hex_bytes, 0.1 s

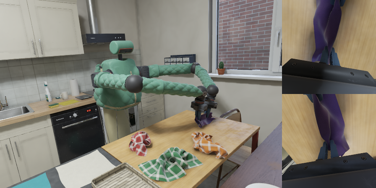R 385 516 1267, -8 99 11, 62 14 -77, 10. L 480 538 1352, -29 95 -14, -60 -6 80, 8. Base. Camera 707, -2 23 97, 100 8 0

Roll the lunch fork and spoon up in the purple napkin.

80282A7C27DD8057FBF3F80A7D27C681A7FC80CF63800800800
